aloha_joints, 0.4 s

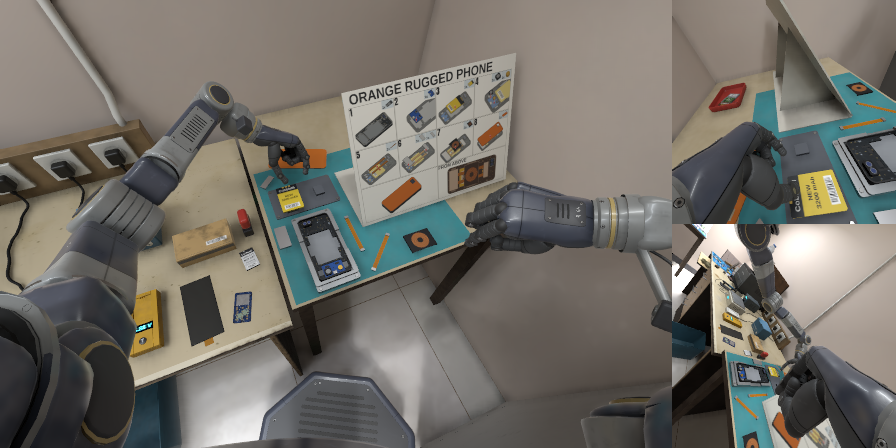R joints 92 69 -81 120 124 -67 -64, 349 -172 222, 23 40 -89, 11 90 43, 0, tips 21 44 80, 17 48 124, 6 43 74, -10 40 66, -22 39 60. L joints 27 66 -61 35 97 -78 -47, 608 165 54, -32 -26 -91, -62 78 -1, 25, tips 15 -19 124, 15 -75 125, 7 -43 74, -10 -40 66, -21 -39 59. Torso joints 554. Base. Head 6 56. Camera 104 7 603, 55 6 -83, 11 -99 0
[0.472, 1.160, -1.062, 0.610, 1.693, -1.364, -0.814, 0.27, 0.015, -0.019, 0.124, 0.015, -0.075, 0.125, 0.007, -0.043, 0.074, -0.010, -0.040, 0.066, -0.021, -0.039, 0.059, 1.612, 1.201, -1.406, 2.088, 2.167, -1.164, -1.111, 0.00, 0.021, 0.044, 0.080, 0.017, 0.048, 0.124, 0.006, 0.043, 0.074, -0.010, 0.040, 0.066, -0.022, 0.039, 0.060, 0.554, 0.000, 0.000, 0.000, 0.106, 0.979]

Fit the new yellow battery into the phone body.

[0.535, 1.126, -1.116, 0.692, 1.722, -1.473, -0.933, 0.27, 0.015, -0.018, 0.124, 0.015, -0.075, 0.125, 0.007, -0.043, 0.074, -0.010, -0.040, 0.066, -0.021, -0.039, 0.059, 1.611, 1.202, -1.405, 2.088, 2.167, -1.164, -1.110, 0.00, 0.021, 0.044, 0.081, 0.017, 0.048, 0.124, 0.006, 0.043, 0.075, -0.010, 0.040, 0.066, -0.022, 0.039, 0.060, 0.554, 0.000, 0.000, 0.001, 0.103, 0.977]
